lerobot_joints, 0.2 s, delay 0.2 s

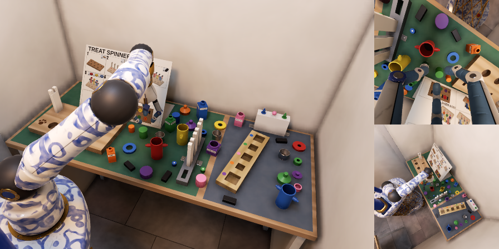R joints -83 -49 -99 101 -50 76 -68, 385 -311 179, 1 0 -100, 43 90 0, 38, tips 0 -27 146, 23 14 147, -23 14 147. Torso joints 529. Base. Camera -414 -340 838, 74 -12 -66, -12 -99 5
{"j1.pos": -83.3, "j2.pos": -49.0, "j3.pos": -99.0, "j4.pos": 101.1, "j5.pos": -50.3, "j6.pos": 75.5, "j7.pos": -68.4, "grip.pos": 27, "thumb_x.pos": 0.0, "thumb_y.pos": -26.7, "thumb_z.pos": 146.4, "index_x.pos": 23.3, "index_y.pos": 13.5, "index_z.pos": 146.6, "middle_x.pos": -23.4, "middle_y.pos": 13.7, "middle_z.pos": 146.7, "t1.pos": 529.3, "forward.pos": 0.0, "left.pos": 0.0, "turn_left.pos": 0.0}

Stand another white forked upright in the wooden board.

{"j1.pos": -75.4, "j2.pos": -53.5, "j3.pos": -100.7, "j4.pos": 91.8, "j5.pos": -53.2, "j6.pos": 79.8, "j7.pos": -84.4, "grip.pos": 27, "thumb_x.pos": 0.0, "thumb_y.pos": -26.5, "thumb_z.pos": 146.4, "index_x.pos": 22.8, "index_y.pos": 13.5, "index_z.pos": 146.6, "middle_x.pos": -22.9, "middle_y.pos": 13.7, "middle_z.pos": 146.6, "t1.pos": 529.3, "forward.pos": 0.0, "left.pos": 0.0, "turn_left.pos": 0.0}
